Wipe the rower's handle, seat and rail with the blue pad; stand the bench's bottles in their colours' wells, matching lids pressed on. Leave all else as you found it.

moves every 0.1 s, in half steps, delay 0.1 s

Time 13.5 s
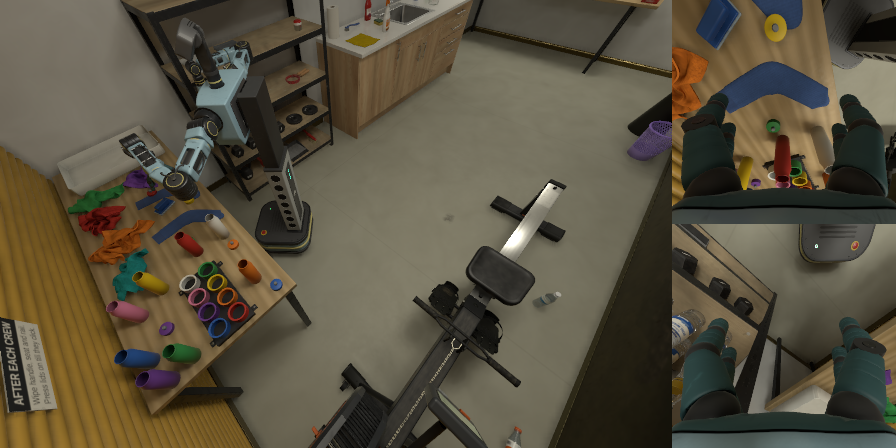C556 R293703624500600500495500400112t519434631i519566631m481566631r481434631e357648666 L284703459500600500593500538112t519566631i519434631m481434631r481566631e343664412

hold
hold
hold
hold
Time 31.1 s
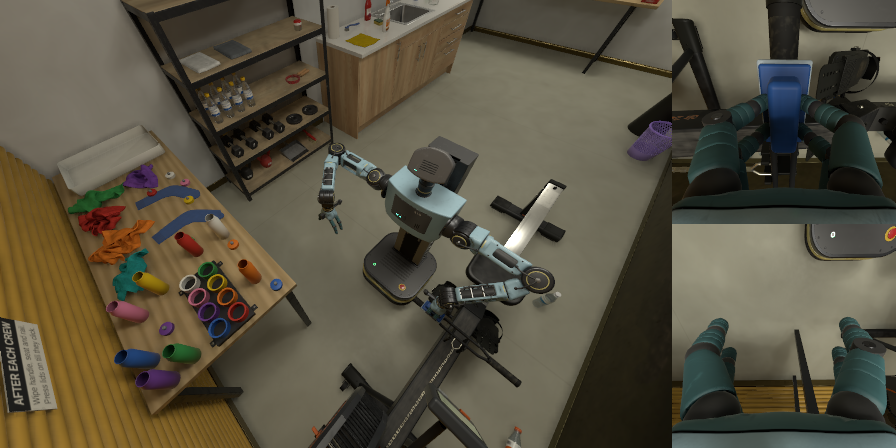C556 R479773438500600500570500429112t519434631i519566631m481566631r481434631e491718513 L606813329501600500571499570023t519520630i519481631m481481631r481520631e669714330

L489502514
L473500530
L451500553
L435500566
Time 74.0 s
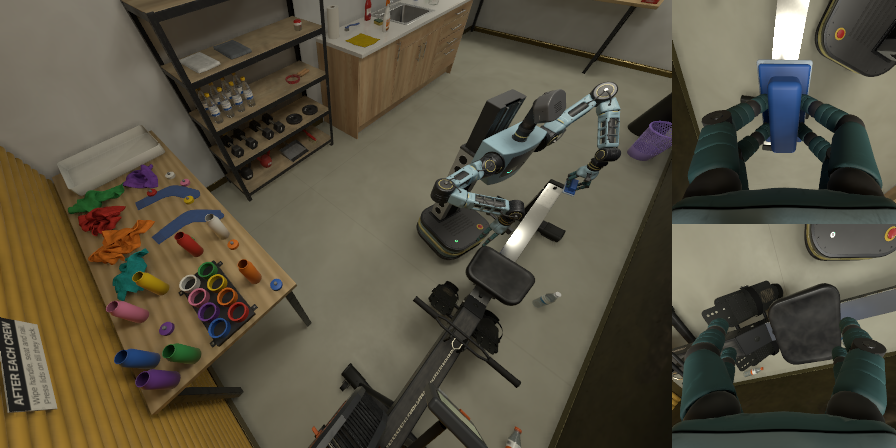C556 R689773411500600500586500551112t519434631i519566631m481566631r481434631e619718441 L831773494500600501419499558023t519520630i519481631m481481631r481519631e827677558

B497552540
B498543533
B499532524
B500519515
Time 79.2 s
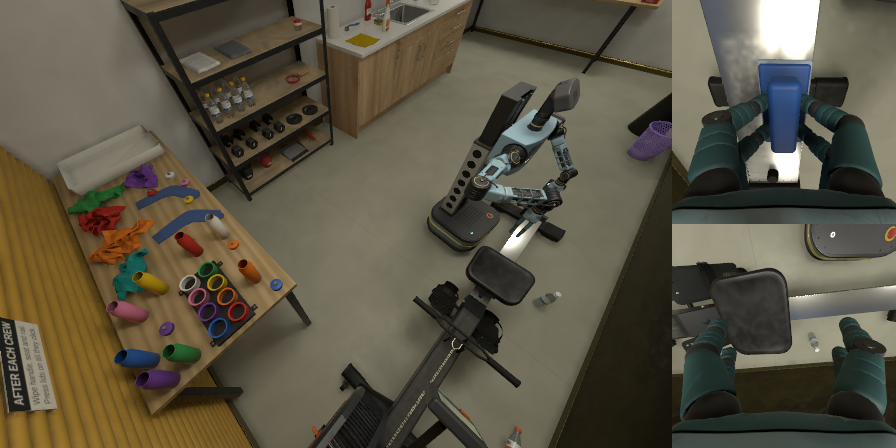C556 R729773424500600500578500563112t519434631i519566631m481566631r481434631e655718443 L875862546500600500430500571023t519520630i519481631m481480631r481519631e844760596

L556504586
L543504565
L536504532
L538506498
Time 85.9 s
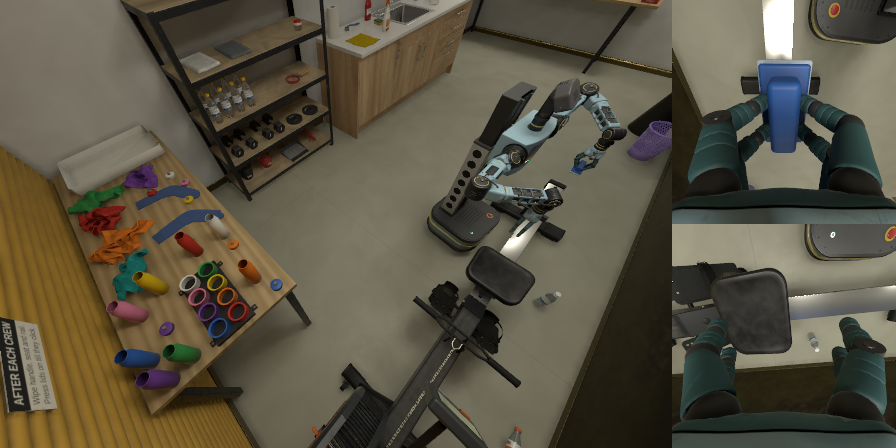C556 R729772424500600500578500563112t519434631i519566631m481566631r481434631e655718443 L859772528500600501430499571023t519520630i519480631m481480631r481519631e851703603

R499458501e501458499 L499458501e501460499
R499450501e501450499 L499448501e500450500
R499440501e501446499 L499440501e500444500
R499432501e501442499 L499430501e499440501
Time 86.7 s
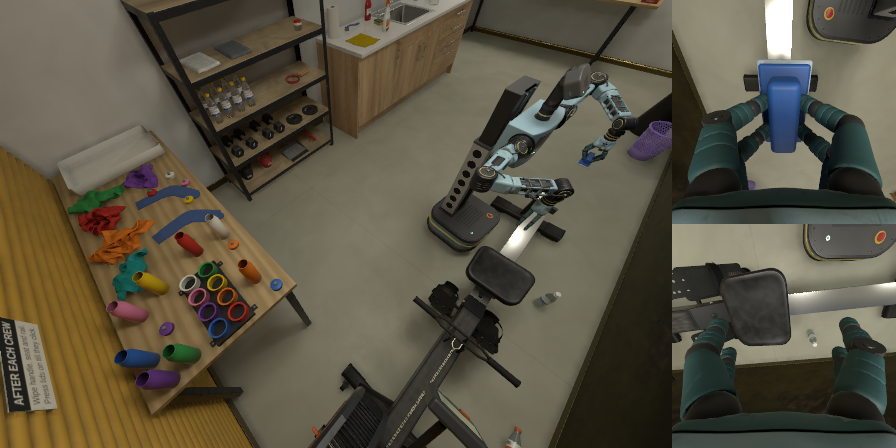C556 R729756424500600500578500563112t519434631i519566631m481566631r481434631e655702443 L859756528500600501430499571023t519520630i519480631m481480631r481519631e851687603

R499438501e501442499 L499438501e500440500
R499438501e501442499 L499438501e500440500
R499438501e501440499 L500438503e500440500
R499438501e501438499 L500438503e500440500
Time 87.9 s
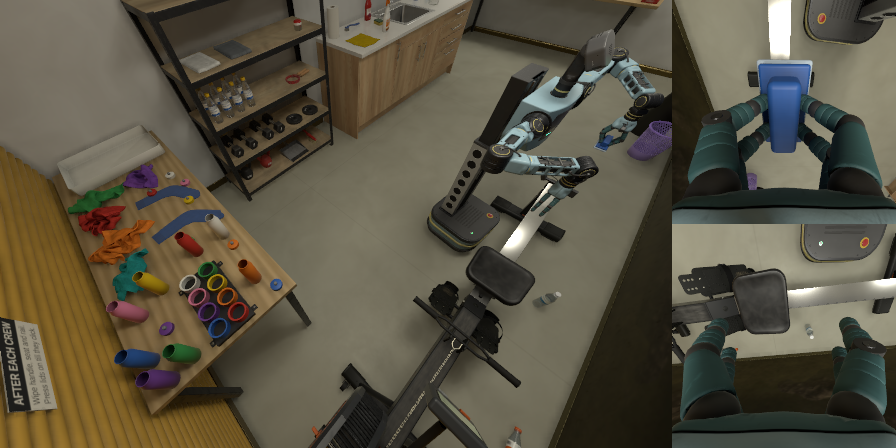C556 R729728424500600500578500563112t519434631i519566631m481566631r481434631e655673443 L859728528500600501430499571023t519520630i519480631m481480631r481519631e851658603

R499442501e500442500 L499442501e501442499
R499440501e501440499 L499440501e500440500
R499438501e501442499 L499438501e500440500
R499440501e501442499 L499440501e500442500
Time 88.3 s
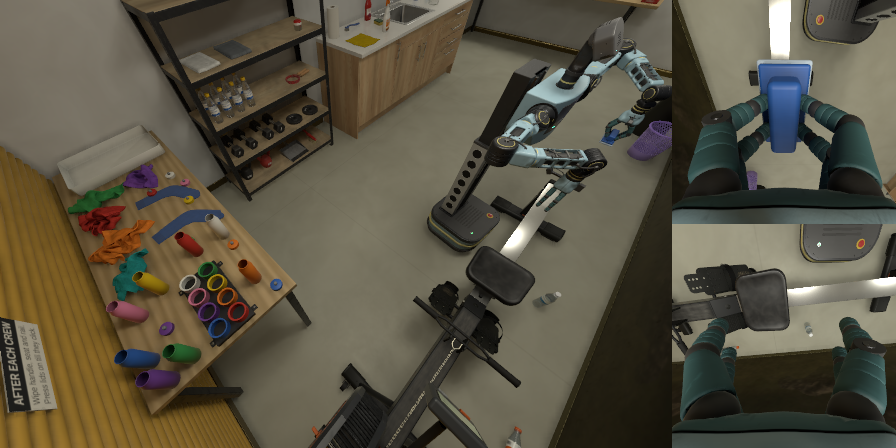C556 R729717424500600500578500563112t519434631i519566631m481566631r481434631e655664443 L859717528500600501430499571023t519520630i519480631m481480631r481519631e851649603

R499444501e501444499 L499442501e500444500
R499444501e501446499 L497444503e500446500
R499444501e500446500 L497444503e500446500
R499444501e500444500 L499444501e500446500
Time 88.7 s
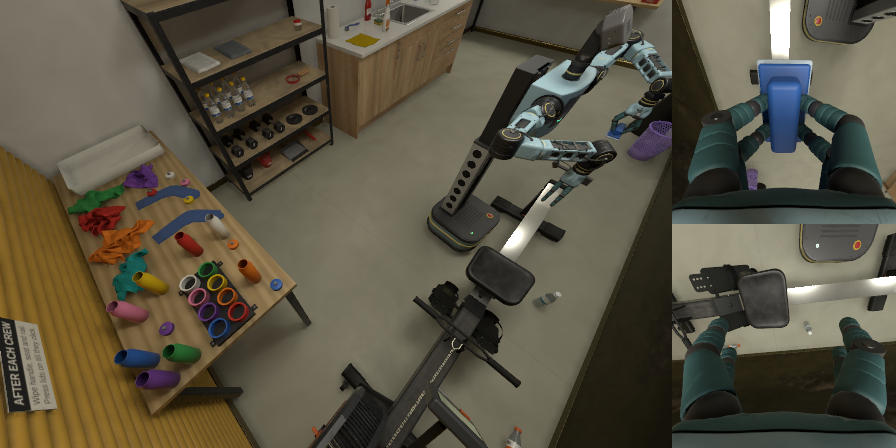C556 R729708424500600500578500563112t519434631i519566631m481566631r481434631e655655443 L859708528500600501430499571023t519520630i519480631m481480631r481519631e851640603

R499446501e500446500 L500446503e501448499
R499446501e501446499 L500446503e501448499
R499448501e501446499 L499448501e501446499
R499454501e501446499 L499452501e501448499
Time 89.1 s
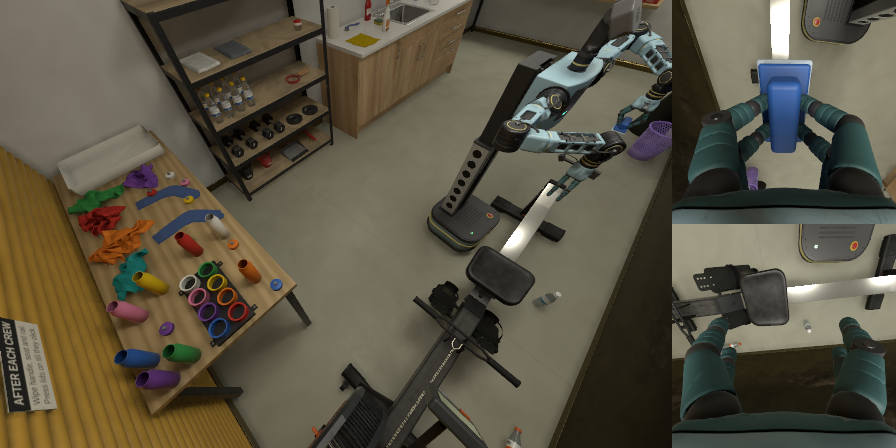C556 R729701424500600500578500563112t519434631i519566631m481566631r481434631e655646443 L859701528500600501430499571023t519520630i519480631m481480631r481519631e851631603

R499462501e500452500 L499460501e503454497
R499472501e500464500 L497470503e501468499
R499482501 Le501482499
hold
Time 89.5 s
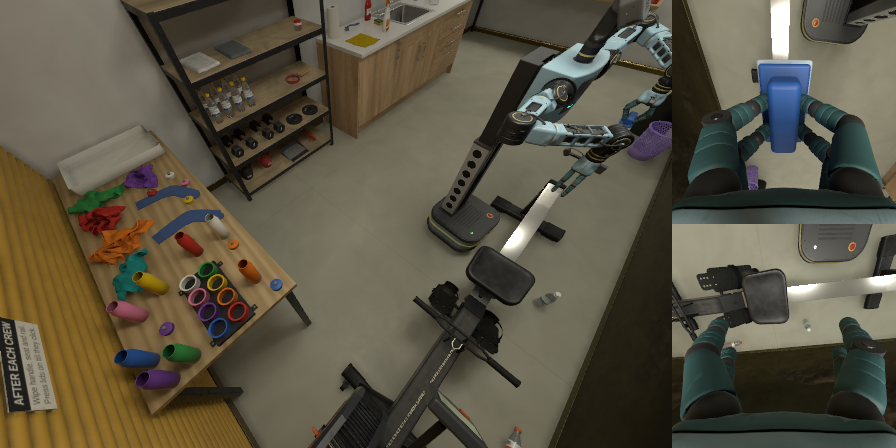C556 R729693424500600500578500563112t519434631i519566631m481566631r481434631e655638443 L859693528500600501430499571023t519520630i519480631m481480631r481519631e852624602

hold
hold
hold
B500498498
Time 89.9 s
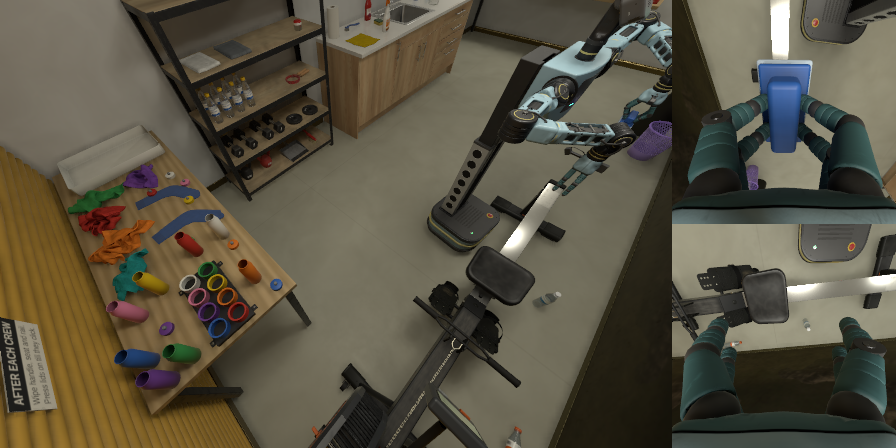C556 R729692424500600500578500563112t519434631i519566631m481566631r481434631e655637443 L859692528500600501430499571023t519520630i519480631m481480631r481519631e852623603

B499494495
B498488490
R494500500 B498482485
B497477481
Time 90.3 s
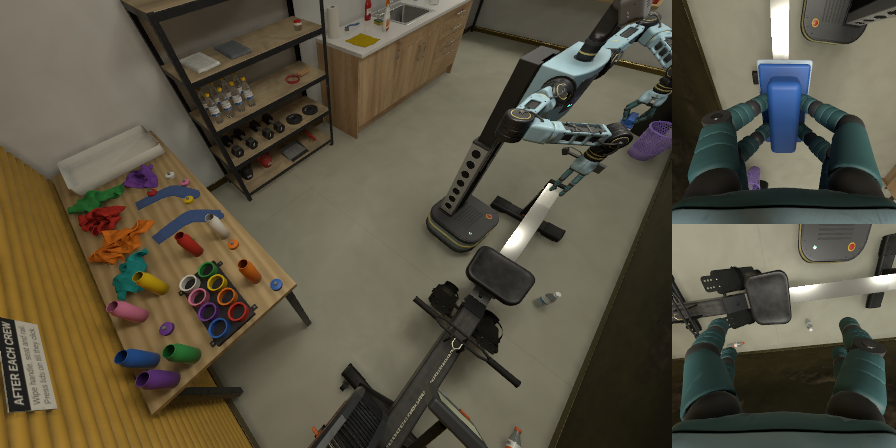C556 R724692423499600500579501561112t519434631i519566631m481566631r481434631e651637443 L856693524499600501431499572023t519520630i519480631m481480631r481519631e850623600

L494496497 B496472476
B495466472
B494461467
B493457464
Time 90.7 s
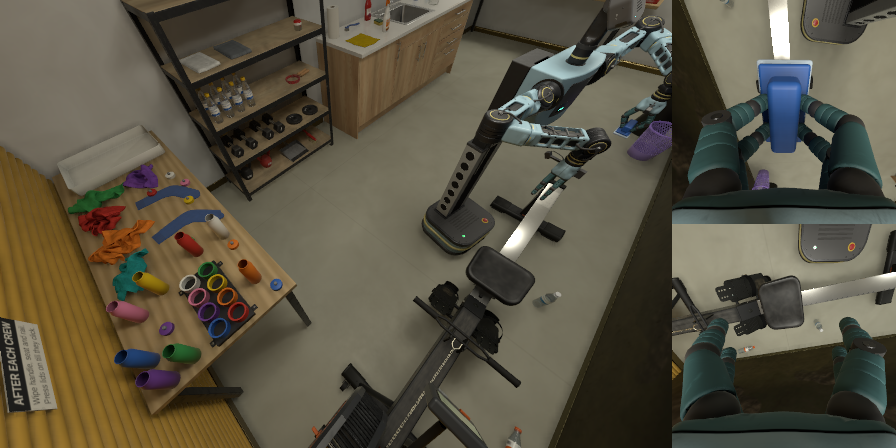C556 R707692418500600500583500556112t519434631i519566631m481566631r481434631e634637444 L845692511500600501436499577023t519520630i519480631m481480631r481519631e844623586

B492453460
B491449457
B490445453
B490442450
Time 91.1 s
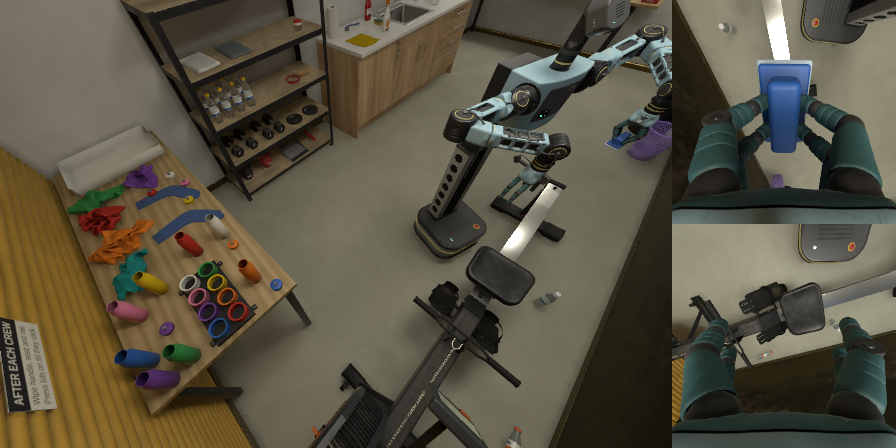C556 R670692413500600500590500544112t519434631i519566631m481566631r481434631e605637448 L819692486500600501447499585023t519520630i519480631m481480631r481519631e830623563

B489440448
B489437446
B488435445
B488433443
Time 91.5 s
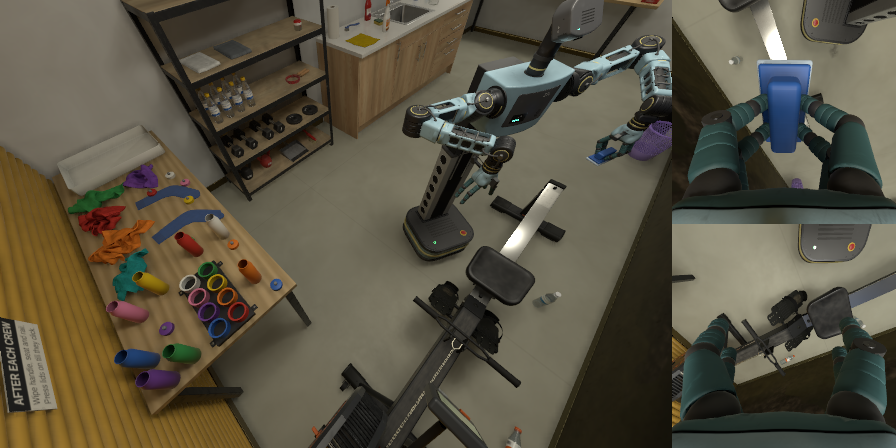C556 R632692413500600500595500531112t519434631i519566631m481566631r481434631e569637458 L790692464500600501459499591023t519520630i519480631m481480631r481519631e809623537

B488432442
B488431441
B487431441
B487431442
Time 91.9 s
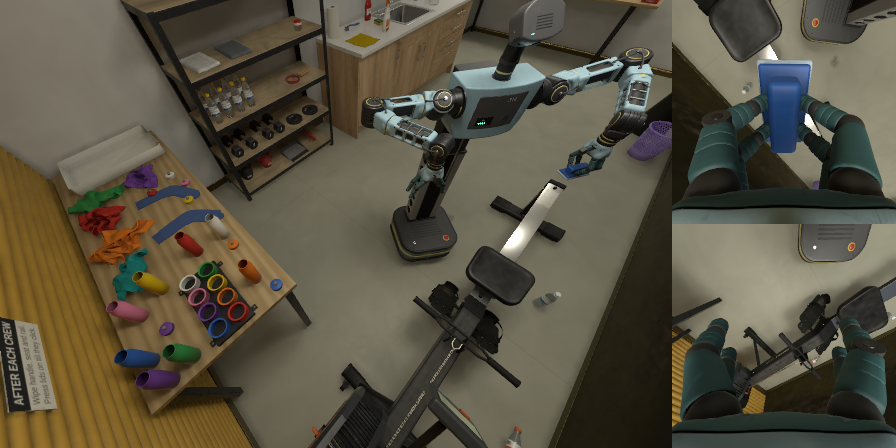C556 R578692422500600500599500512112t519434631i519566631m481566631r481434631e530637476 L743692441500600501478499598023t519520630i519480631m481480631r481519631e781623511

B488432442
B488434443
B488435444
B489437447
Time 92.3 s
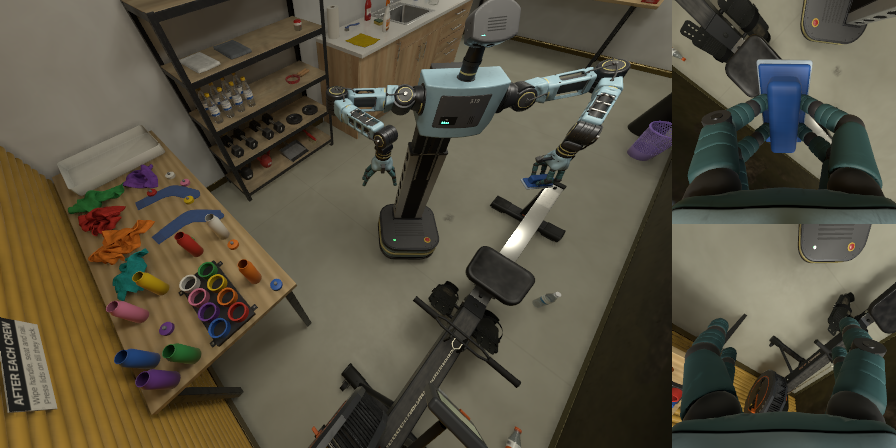C556 R533692439500600500600500494112t519434631i519566631m481566631r481434631e495637500 L699692429500600501496499600023t519520630i519480631m481480631r481519631e748623491

B490440449
B490443451
B490446453
B491449457
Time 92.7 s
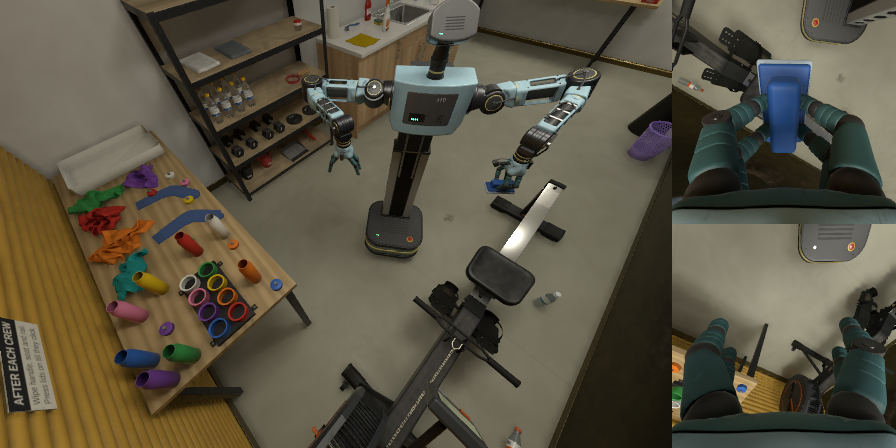C556 R501692458500600500598500481112t519434631i519566631m481566631r481434631e468637527 L664692425501600501509499600023t519520630i519480631m481480631r481519631e717623478

B492453460
B493458464
B494462468
B495467472
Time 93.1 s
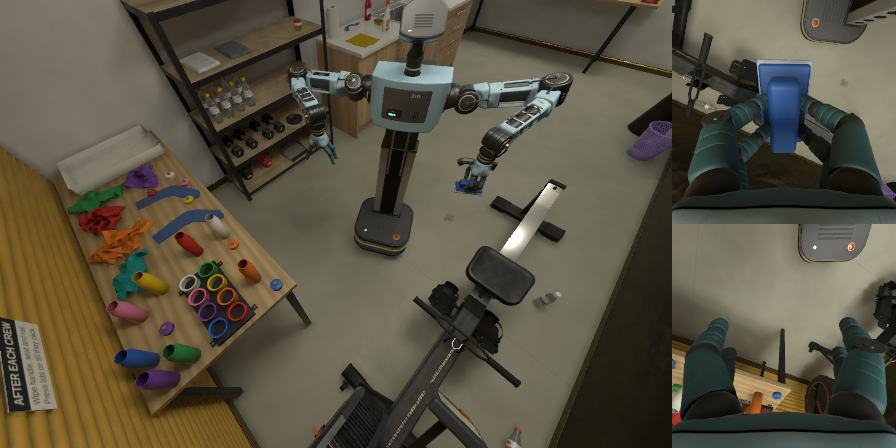C556 R474692478500600500595500469112t519434631i519566631m481566631r481434631e450637551 L632692426501600501521499598023t519520630i519480631m481480631r481519631e691623472

B496472477
B497478481
B498483486
B499489490
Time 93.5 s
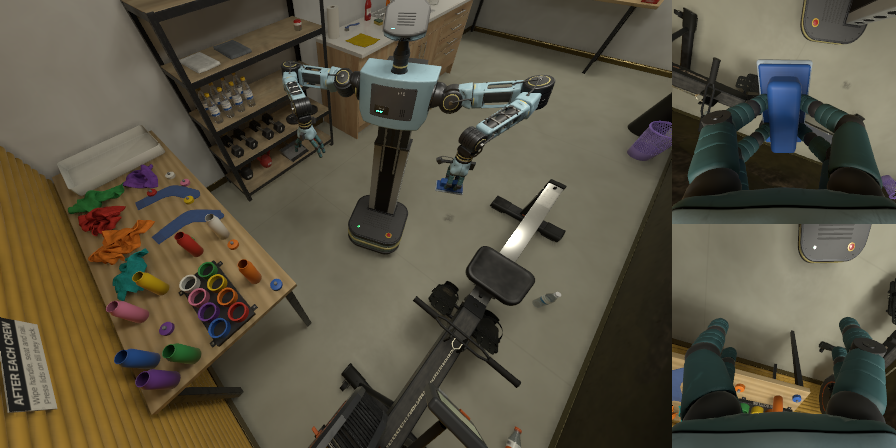C556 R459692492500600500592500462112t519434631i519566631m481566631r481434631e441637566 L612692428501600501529499596023t519520630i519480631m481480631r481519631e675623470

B499494495
B501498497
B505498496
B510495491
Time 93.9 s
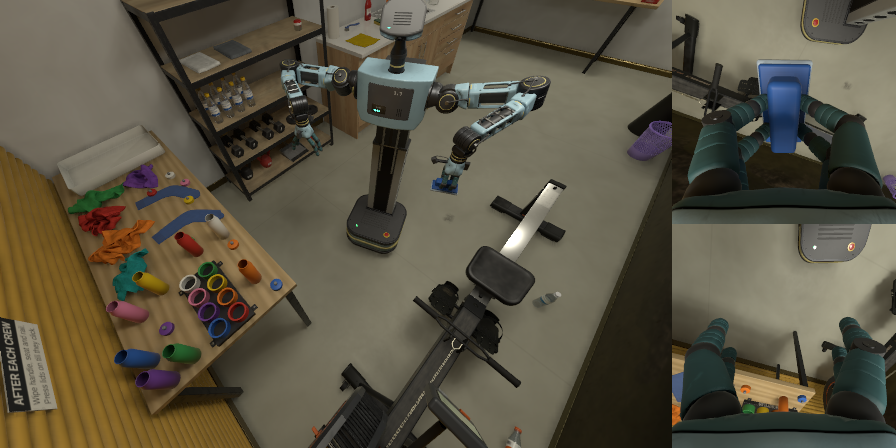C556 R455692496500600500592500460112t519434631i519566631m481566631r481434631e439637570 L608692428501600501531499595023t519520630i519480631m481480631r481519631e671623469

B515491485
B520487480
B524484476
B528482472
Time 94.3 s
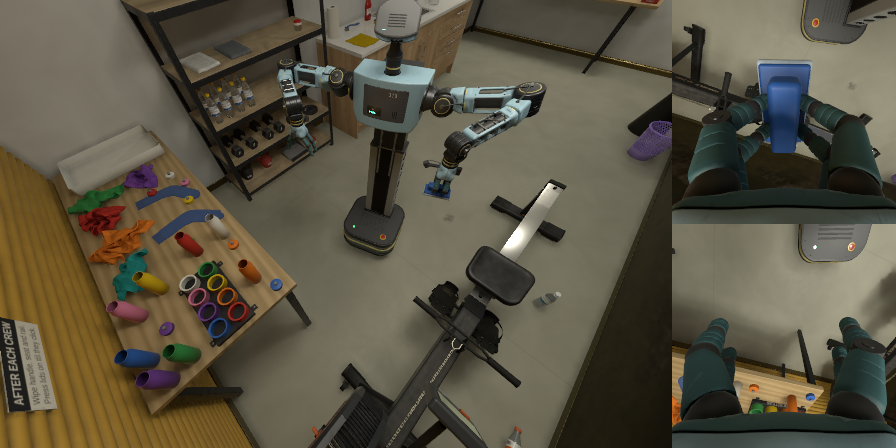C556 R449692496500600500590500456112t519434631i519566631m481566631r481434631e434637571 L598692422500600500534499594023t519520630i519480631m481480631r481519631e662623460

B533480468
B537477463
B540474459
B543471456
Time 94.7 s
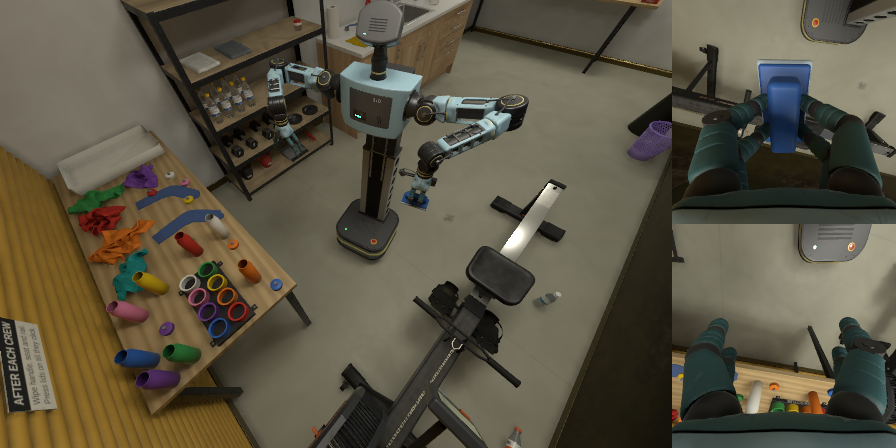C556 R432692498500600500585500448112t519434631i519566631m481566631r481434631e424637574 L573692411500600500543499590023t519520630i519480631m481480631r481519631e640623442

B547469453
B550467449
Li499541474r499458471 B553465446
B555464444
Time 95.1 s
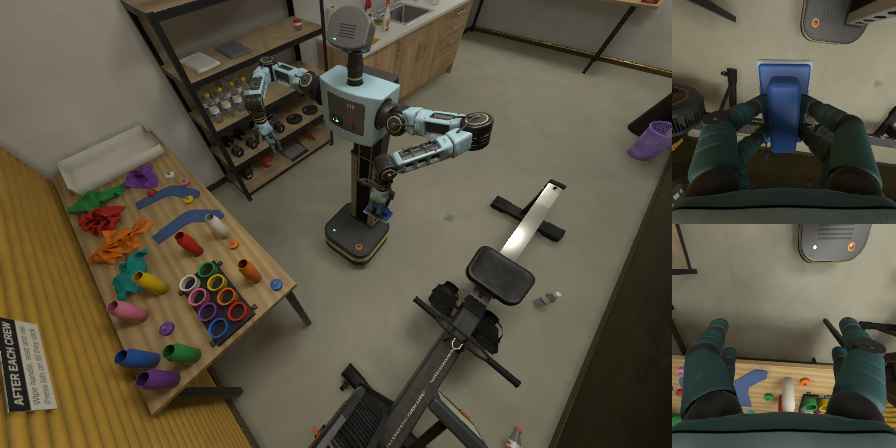C556 R403692506500600500576500434112t519434631i519566631m481566631r481434631e410637581 L528692397501600501557499582023t519520630i519480631m481480631r481519631e605623420

B557463443
B558461441
B559460439
B560459438
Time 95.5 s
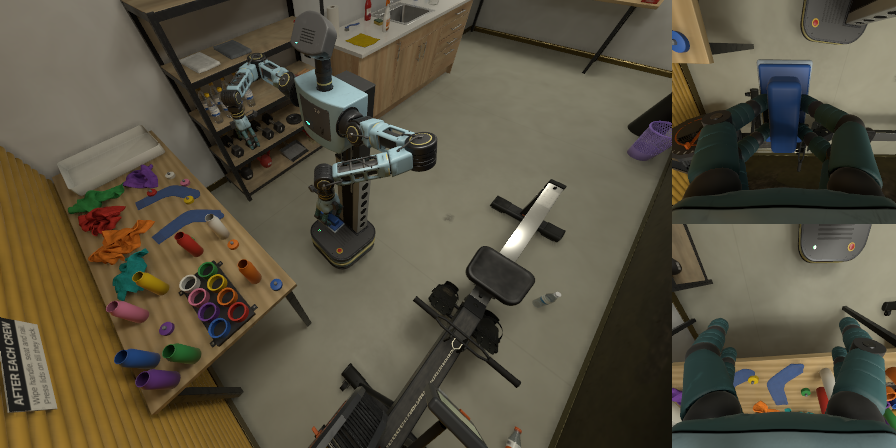C556 R378692517500600500565500424112t519434631i519566631m481566631r481434631e395637592 L485692390501600501569499572023t519520630i519480631m481480631r481519631e559623399

B561459438
B562459437
B561459437
B560459438
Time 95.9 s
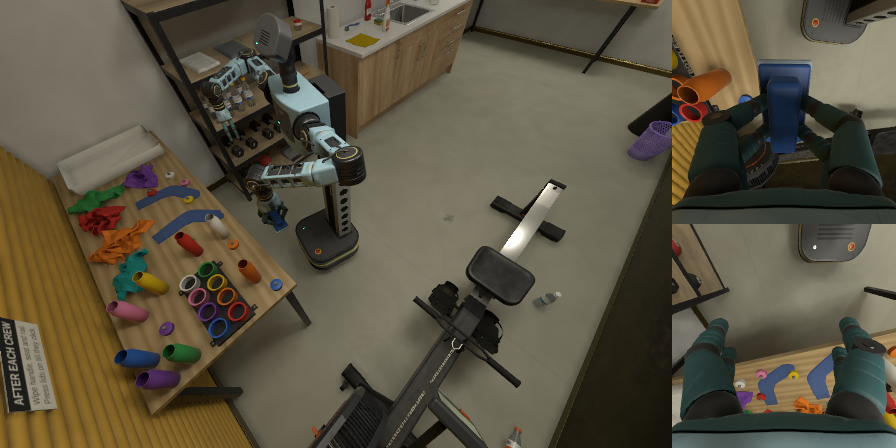C556 R349692537500600500549500413112t519434631i519566631m481566631r481434631e381637607 L430692392501600500582499558023t519520630i519480631m481480631r481519631e505623386

B559460440
B559461441
B557462442
B555463444
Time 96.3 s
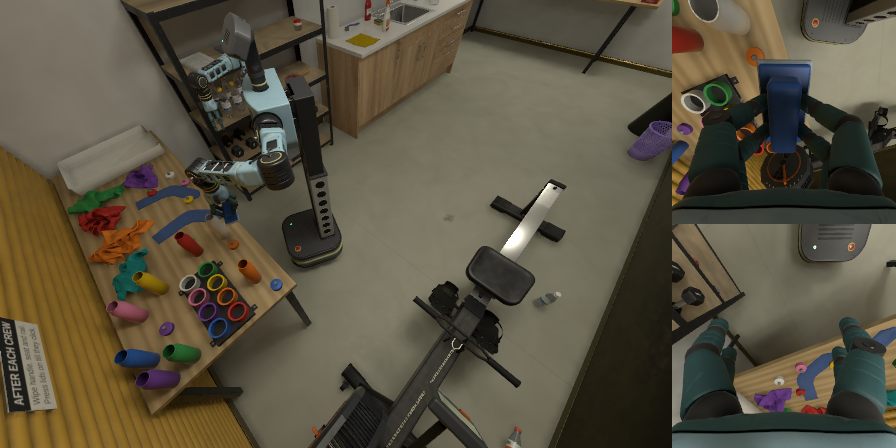C556 R323692564500600500530500405112t519434631i519566631m481566631r481434631e370637624 L373692405501600500592499540023t519520630i519480631m481480631r481519631e451623384

B552465447
B550468450
B547470452
B544472455
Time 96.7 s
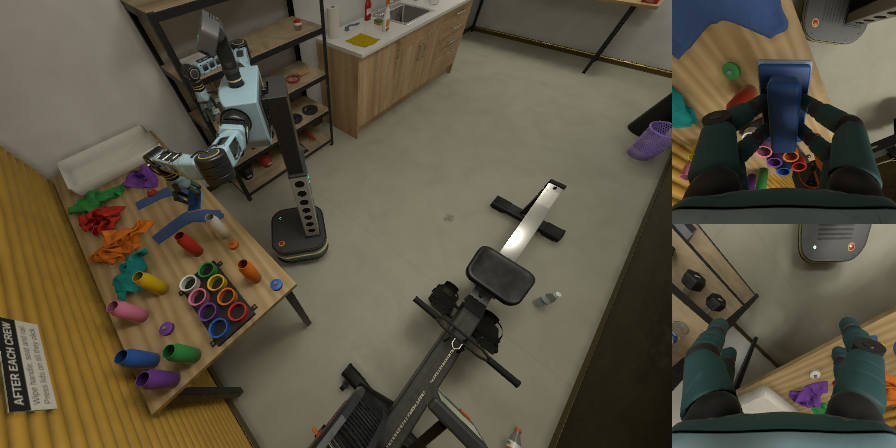C556 R307692588500600500514500401112t519434631i519566631m481566631r481434631e362637640 L330692423501600500597499524023t519520630i519480631m481480631r481519631e404622390

B540474459
B536476464
B532479468
B528482472
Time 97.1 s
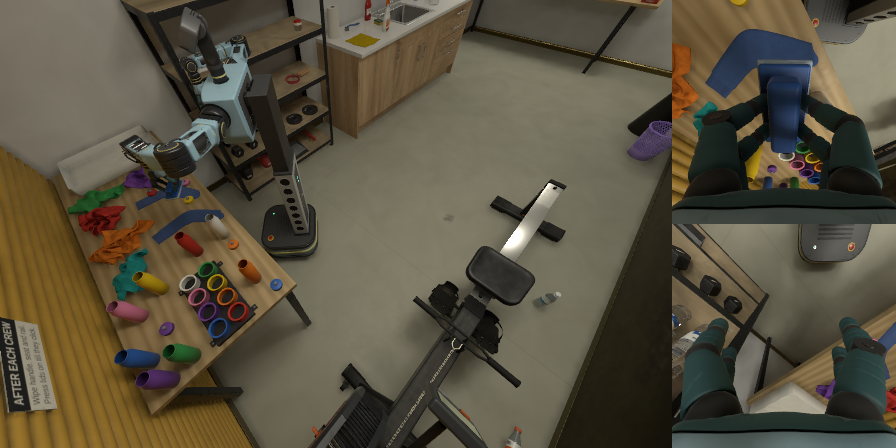C556 R298692608500600500502500400112t519434631i519566631m481566631r481434631e359637653 L301692441501600500599499513023t519520630i519480631m481480631r481519631e369622400

B524485476
B520488480
B515491485
B510494490
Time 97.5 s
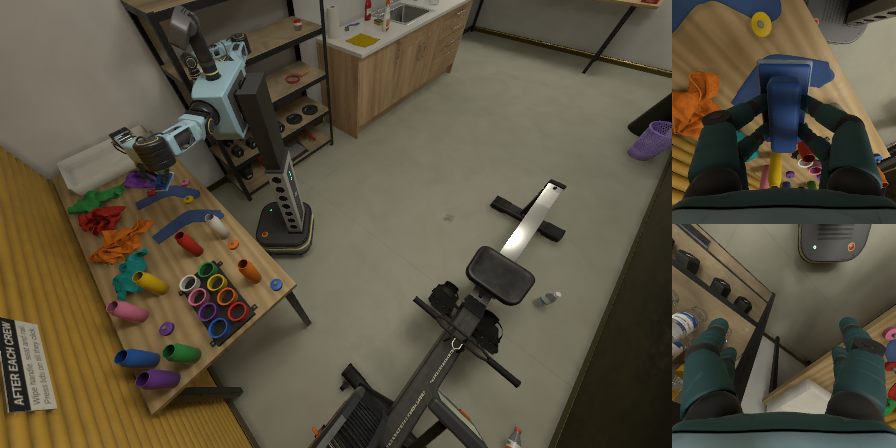C556 R294692619500600500496500400112t519434631i519566631m481566631r481434631e358637661 L286692453501600500600499506023t519520630i519480631m481480631r481519631e348622408

hold
hold
hold
hold
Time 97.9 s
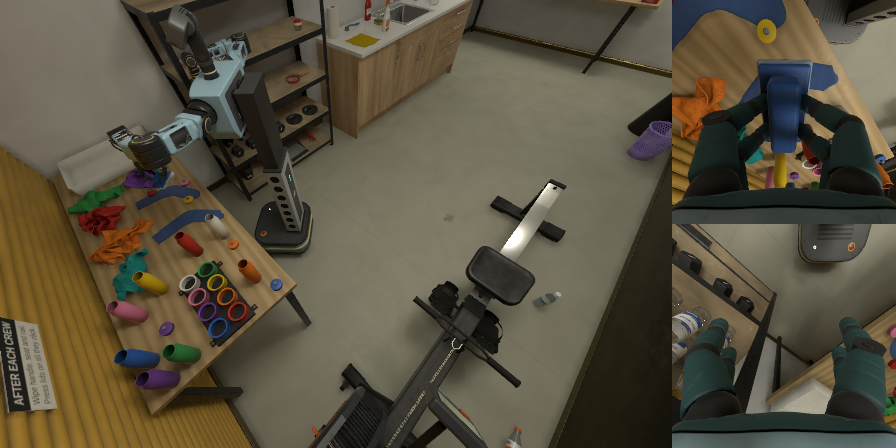C556 R293692621500600500494500400112t519434631i519566631m481566631r481434631e358637663 L283692455501600500600499505023t519520630i519480631m481480631r481519631e343622411

hold
hold
hold
hold
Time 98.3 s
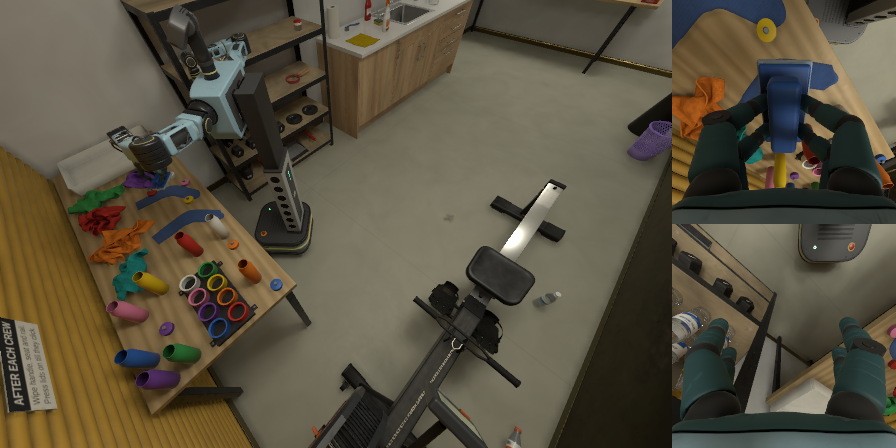C556 R293692621500600500494500400112t519434631i519566631m481566631r481434631e357637663 L283692455501600500600499505023t519520630i519480631m481480631r481519631e343623410

hold
hold
Le500524494
Le501542490
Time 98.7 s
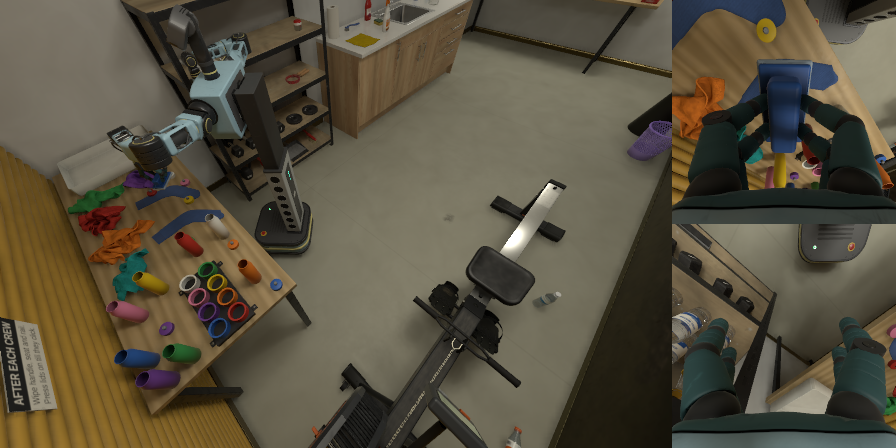C556 R293692621500600500494500400112t519434631i519566631m481566631r481434631e357637663 L283692455501600500600499505023t519520630i519480631m481480631r481519631e343623410

Le499554490
L500500500e499550490
L492508503500504500500e484562493
L476520507500508500500
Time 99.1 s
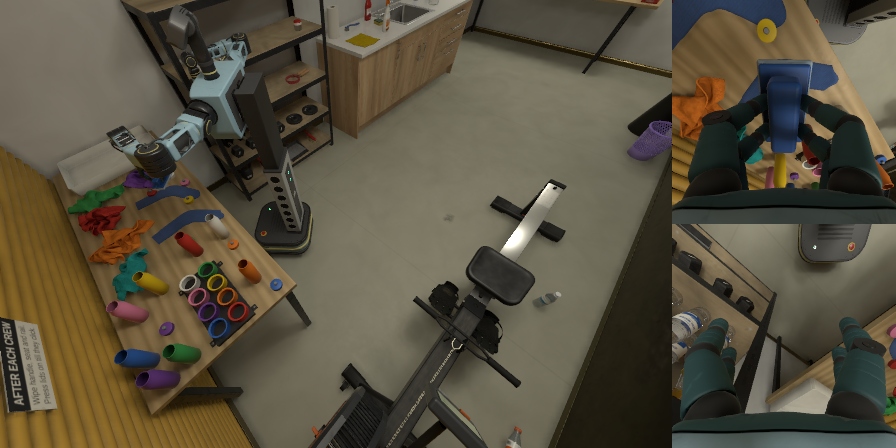C556 R293692621500600500494500400112t519434631i519566631m481566631r481434631e357637663 L283692455501600500600499505023t519520630i519480631m481480631r481519631e344629409

L453538516500514500500
L432554520500518500500
L415568526500524500500
L405578530499528501500
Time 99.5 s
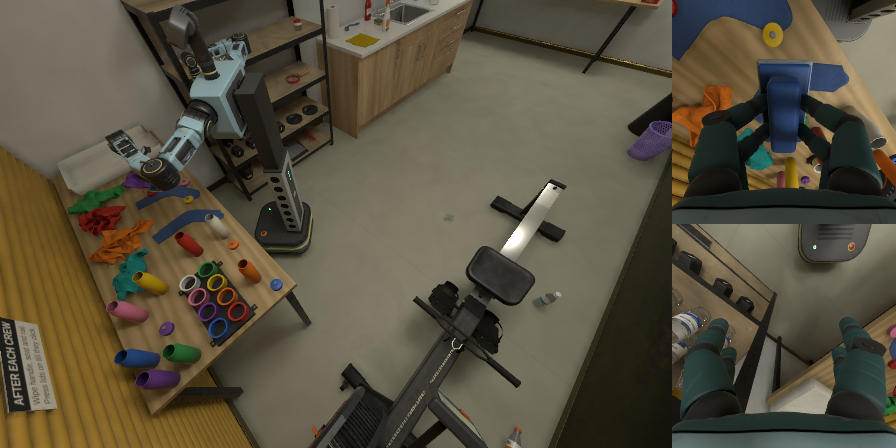C556 R293692621500600500494500400112t519434631i519566631m481566631r481434631e357637663 L277697457501600500600499498023t519520630i519480631m481480631r481519631e337646409

L400584533499530501500
L398586535499530501500
L400590533499530501500
L404596532499528501500
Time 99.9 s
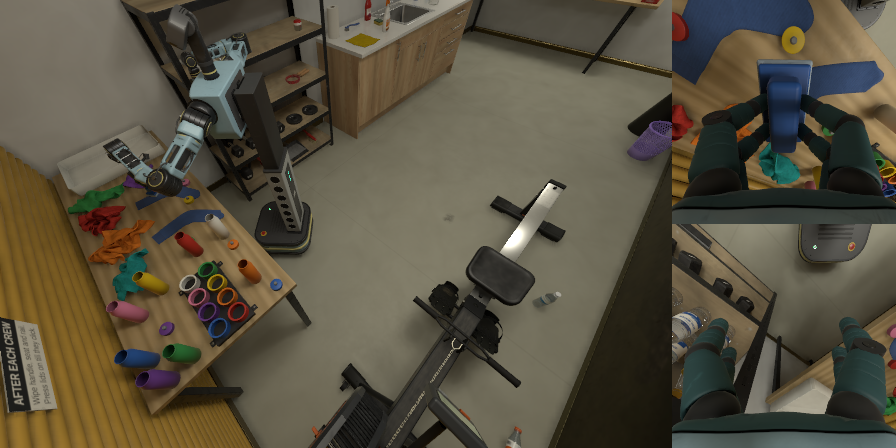C556 R293692621500600500494500400112t519434631i519566631m481566631r481434631e357637663 L259712462502600500598498482023t519520630i519480631m481480631r481519631e323666419

L411604528499526504500
L420610525499524504500
L432618520499520504500
L445624516500518503500
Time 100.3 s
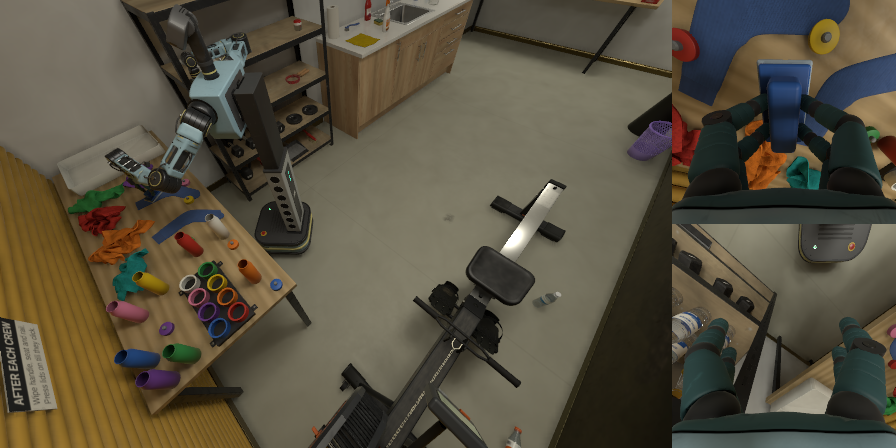C556 R293692621500600500494500400112t519434631i519566631m481566631r481434631e357637663 L245728466502600500595498468023t519520630i519480631m481480631r481519631e313674430

L462622510
L475614506500508503500
L487594502
L497572500
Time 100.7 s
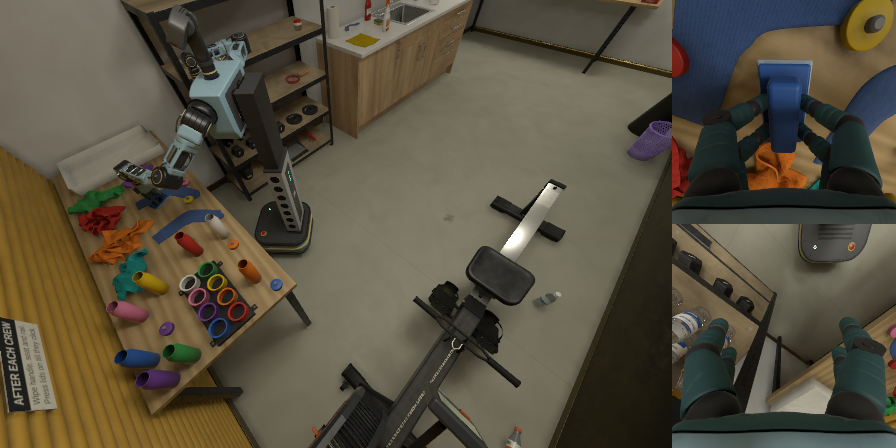C556 R293692621500600500494500400112t519434631i519566631m481566631r481434631e357637663 L238747469502600500592498462023t519520630i519480631m481480631r481519631e308680439

L500552497
L503538497
L501528499
L501520499
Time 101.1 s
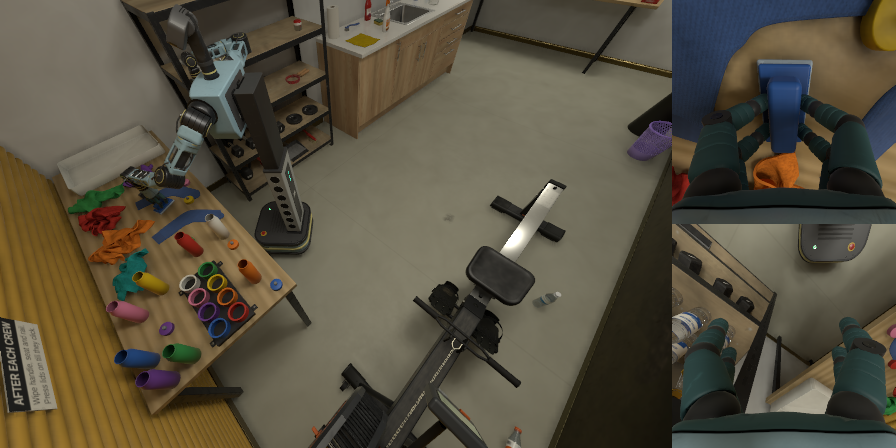C556 R293692621500600500494500400112t519434631i519566631m481566631r481434631e357637663 L238756469501600500592499461023t519520630i519480631m481480631r481519631e308683443

hold
hold
hold
hold
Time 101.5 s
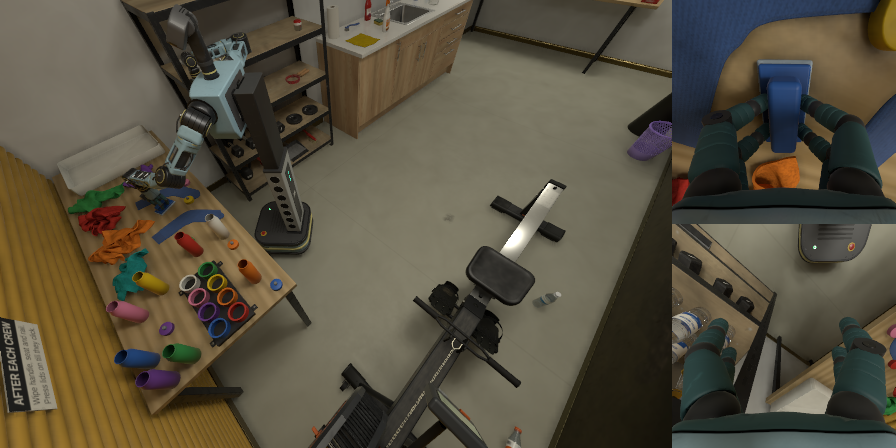C556 R293692621500600500494500400112t519434631i519566631m481566631r481434631e357637663 L238758469501600500592499461023t519520630i519480631m481480631r481519631e308683444

hold
hold
L503500497
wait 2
L503498500t500479491i499535481m499536480r499464479
Lt500492498i500515495m500515495r500485495
Lt500501500i500499500m500499500r500501500
Lt500503500i500497500m500497500r500503500
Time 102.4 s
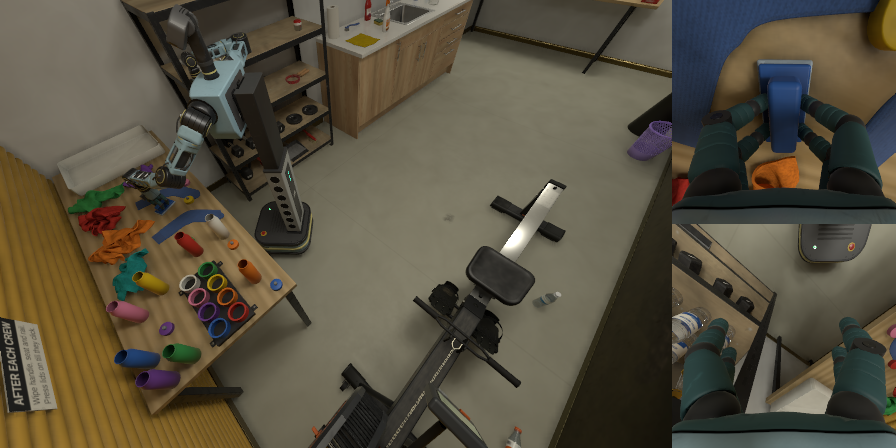C556 R293692621500600500494500400112t519434631i519566631m481566631r481434631e357637663 L238758468501600500592499461024t519521631i519480631m481480631r481520631e308683444

L501498499t500504500i500495500m500495500r500504500
Lt500508500i500492500m500492500r500508500
hold
Lt500504500r500505500
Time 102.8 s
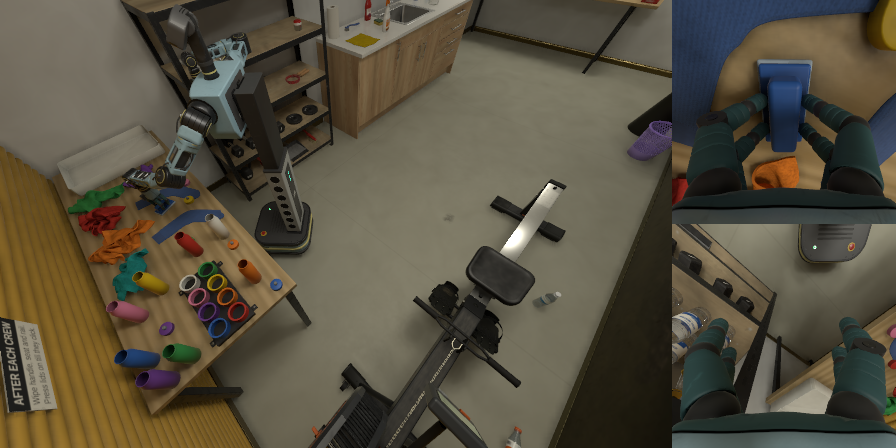C556 R293692621500600500494500400112t519434631i519566631m481566631r481434631e357637663 L238757468501600500592499461037t519527631i519474631m481474631r481526631e308683444

L503496500500502500500t500505500i500494500m500494500r500506500
L503482500500506500500t500512501i500488500m500488500r500512500
L503462500500514500500
L504438504500522500500
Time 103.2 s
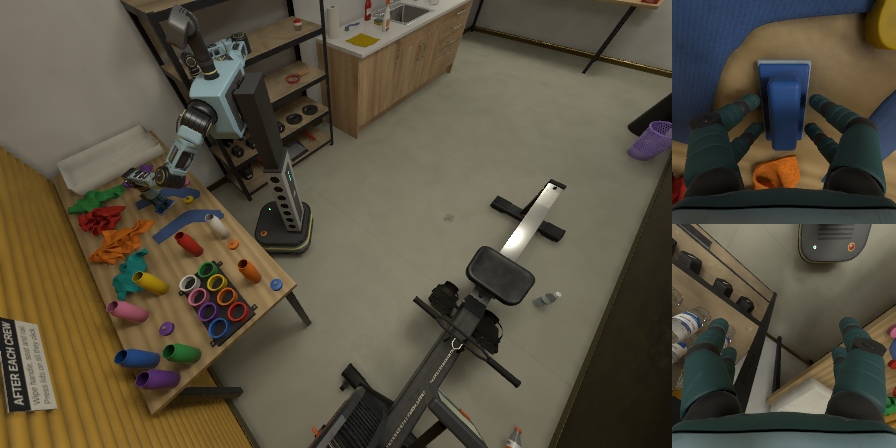C556 R293692621500600500494500400112t519434631i519566631m481566631r481434631e357637663 L238756469501600500592499460055t519536631i519465631m481465631r481535631e308683444

L506420511500530500500
L509410523500538500500
L513408535500544500500i500499500
L519414552500546500500
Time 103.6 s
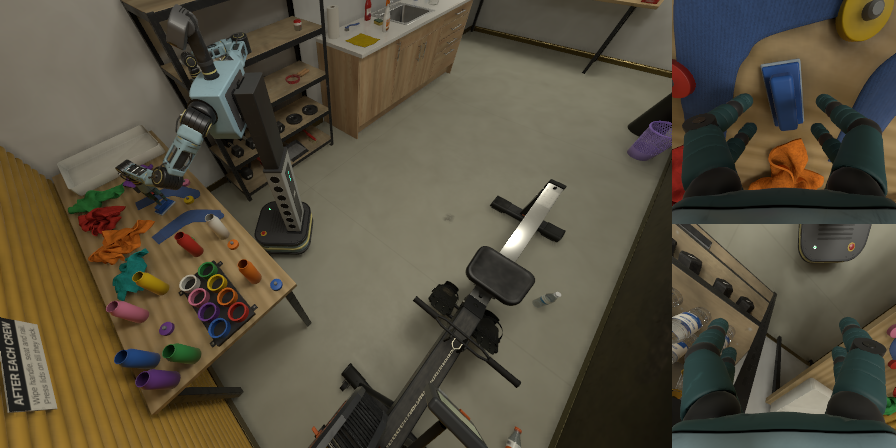C556 R293692621500600500494500400112t519434631i519566631m481566631r481434631e357637663 L238744471500600500584500445065t519541632i519460631m481460631r481540631e308680440

L523424568500548500500
L527436583501548499500
L530448595500548497500
L533458606500548497500
